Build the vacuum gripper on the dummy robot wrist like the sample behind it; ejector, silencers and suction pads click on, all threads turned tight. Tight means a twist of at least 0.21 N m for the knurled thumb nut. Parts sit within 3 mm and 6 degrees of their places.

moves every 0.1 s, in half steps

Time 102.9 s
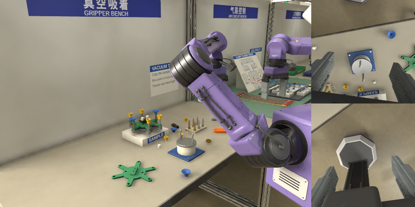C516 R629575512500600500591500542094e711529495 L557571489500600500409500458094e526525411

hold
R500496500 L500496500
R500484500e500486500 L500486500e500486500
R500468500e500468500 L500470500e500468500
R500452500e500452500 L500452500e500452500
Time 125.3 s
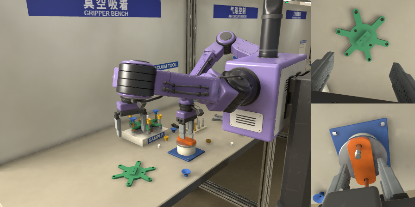C516 R535625522500600500570500571049e589518565 L476600479500600500410500457094e491530397

R549430569500494500500e588462551
R570472598500492498500e599484565
R582502617498490498500e608500569
R587516624498488498500e615514569
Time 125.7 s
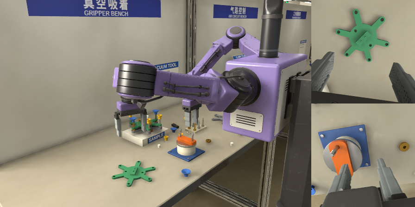C516 R544614535500600500567500574046e604514575 L476600479500600500410500457094e491530397

R589522624500488498500e620522563
R589524623500488500500e624526554
R589526623500490500500e625534546
R589528623500490498500e625536536
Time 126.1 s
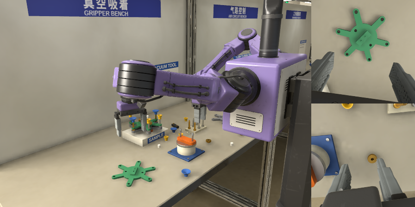C516 R556617553499600499563501578046e623518584 L476600479500600500410500457094e491530397

R589528624502490498500e625544528
R589526624502488498500e623546517
R587526624502488498500e621548509
R589526624500488498500e618550500
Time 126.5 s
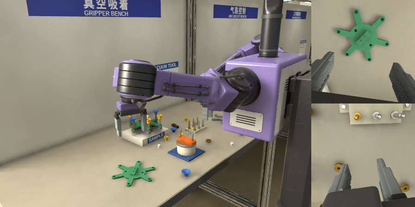C516 R572621575500600499558501582046e644525588 L476600479500600500410500457094e491530397

R589526624500488498500e606552493
R589526624500490498500e599552488
R589528624502490498500
R589528624502490498500
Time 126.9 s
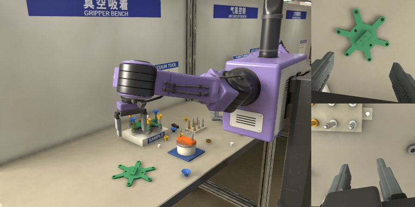C516 R585625594500600499553501585046e660533586 L476600479500600500410500457094e491530397

R589526624502488498500
R589526624500488498500
R588526626500490500500
R589528624500490500500
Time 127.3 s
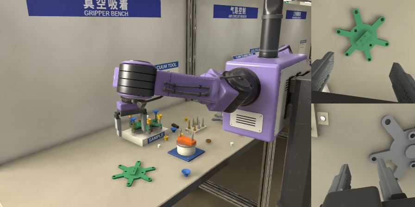C516 R599629614500600499547501588046e669539584 L476600479500600500410500457094e491530397

R587530622502490498500
R575536603502490498500
R554544576502492498500
R531540545
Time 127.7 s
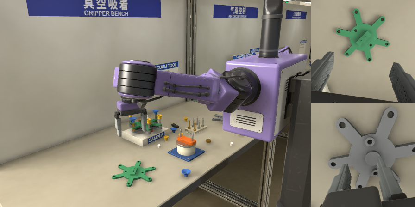C516 R611635631500600499542501591046e668541584 L476600479500600500410500457094e491530397

R516526524
R506512509
hold
hold
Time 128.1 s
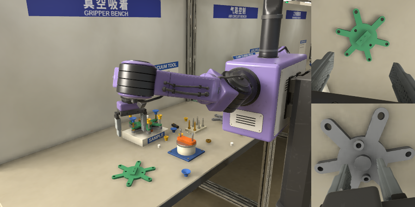C516 R613638634500600499541500591046e666541585 L476600479500600500410500457094e491530397

hold
R498512500e498506502
R498524500
R498530500
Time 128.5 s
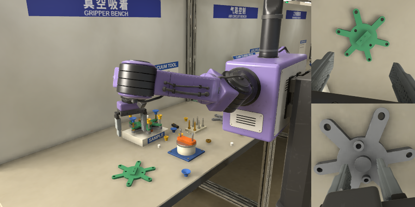C516 R612639634500600500542500591046e666541585 L476600479500600500410500457094e491530397

R498526500
R498516500
hold
hold
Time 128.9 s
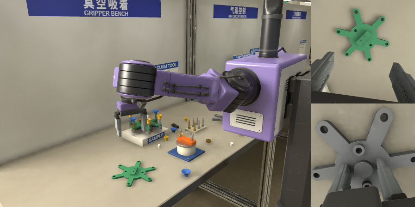C516 R612643633500600500542500591046e664542586 L476600479500600500410500457094e491530397

R500500500500498500460
R500500500500498500460
R500500500500500500460
R500500500500500500490
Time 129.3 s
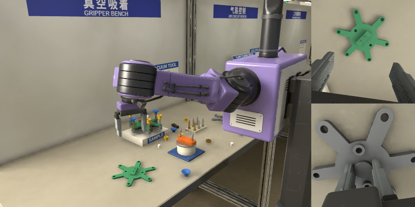C516 R612643633500600500541500591031e664542586 L476600479500600500410500457094e491530397

R500500500500500500490
R500500500500500500490
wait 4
R500478498
R495454493
R480432469500502500500
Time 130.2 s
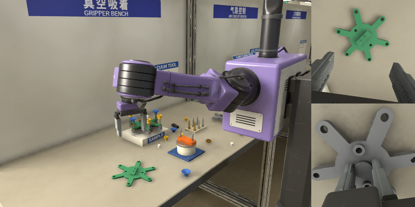C516 R612639633500600500541500591031e665541586 L476600479500600500410500457094e491530397

R459424441500506500500
R442428415500508500500
R431434400500510500500
R424440392500510500500e505492497
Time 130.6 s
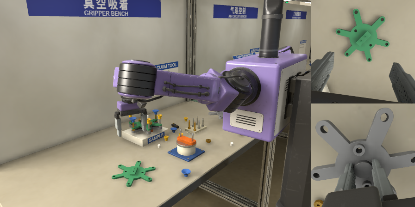C516 R603628620500600500545500589031e670540583 L476600479500600500410500457094e491530398

R423448388498510500500
R421454386498510500500
R422460384498510500500
R420466381500510500500
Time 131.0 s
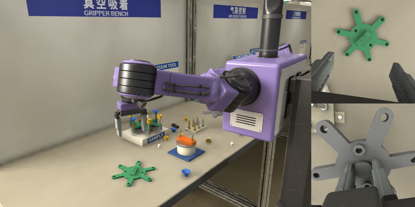C516 R592622605501600500549500587031e668536584 L476600479500600500410500457094e491530398

R418472381500510500500e433450517
R418474381500510502500
R418476381498510502500
R419476379498510502500
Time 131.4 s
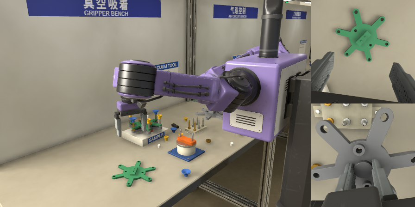C516 R578617584500600500555500584031e656528586 L476600479500600500410500457094e491530398

R419476379498510500500e389444502
R417476379500510500500e385448495
R417476379500510500500e382454488
R417478379500510502500
